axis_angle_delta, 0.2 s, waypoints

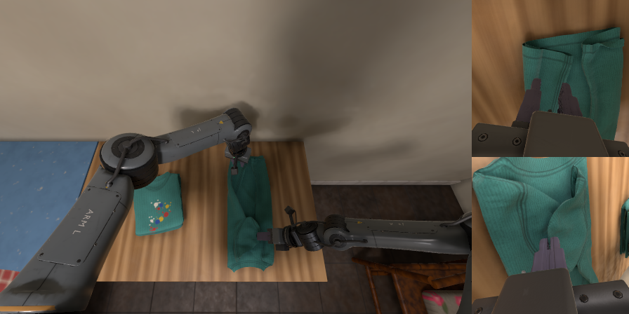R 228 -98 40, 0 64 -77, 0 77 64, 3. L 526 -12 78, 1 -4 -100, -32 -95 3, 27. Base. Head 0 66. Camera 220 0 816, 41 0 -91, 0 -100 0

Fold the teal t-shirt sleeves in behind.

right position: 0.0 0.0 0.0; rotation: 1.00 0.05 -0.01 0.1; gripper: 0.0
left position: 1.4 -2.6 -1.6; rotation: 0.94 -0.20 0.29 2.1
base: 0.0 0.0 0.0
head: -0.6 -0.1
